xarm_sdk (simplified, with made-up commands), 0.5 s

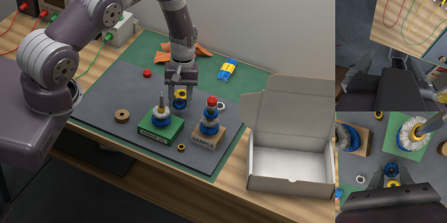R 409 -400 70, -17 -4 -99, -26 97 0, 41. L 459 243 317, 0 0 -100, 0 -100 0, 94. Base. Camera -748 -676 1229, 68 18 -71, 29 -96 3
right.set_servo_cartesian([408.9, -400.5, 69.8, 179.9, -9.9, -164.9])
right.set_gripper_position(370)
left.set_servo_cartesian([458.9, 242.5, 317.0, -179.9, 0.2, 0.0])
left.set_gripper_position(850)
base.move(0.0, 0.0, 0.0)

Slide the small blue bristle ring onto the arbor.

right.set_servo_cartesian([391.3, -386.2, 167.0, 179.8, -10.1, -144.5])
right.set_gripper_position(325)
left.set_servo_cartesian([458.4, 243.0, 317.1, -180.0, 0.1, 0.0])
base.move(0.1, 0.0, 0.0)
